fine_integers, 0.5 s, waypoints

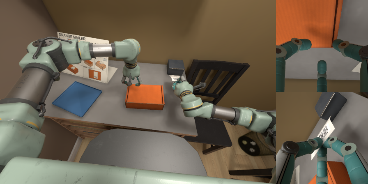R 561 -195 149, 94 0 -34, -34 0 -94, 0, tips 0 -7 145, 4 3 146, -5 3 146. L 543 78 137, 15 1 -99, -51 86 -7, 43, tips 0 29 147, 25 -15 146, -26 -15 146. Base. Head 5 52. Camera 101 6 614, 61 5 -79, 9 -100 0
56116,-19520,14938,-14626,14610,-10226,0,0,-671,14459,427,299,14620,-472,291,14564,54276,7792,13681,-8020,28822,-502,4273,0,2926,14654,2536,-1459,14624,-2559,-1482,14628,0,0,0,880,9077

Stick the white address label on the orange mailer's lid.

48394,-12398,14859,-14747,14421,-10098,4741,0,2249,12190,-3269,-1854,10645,2979,-1771,10698,54272,7790,13700,-8017,28820,-502,4325,0,2941,14655,2563,-1487,14635,-2584,-1509,14637,1,-2,1,899,9073
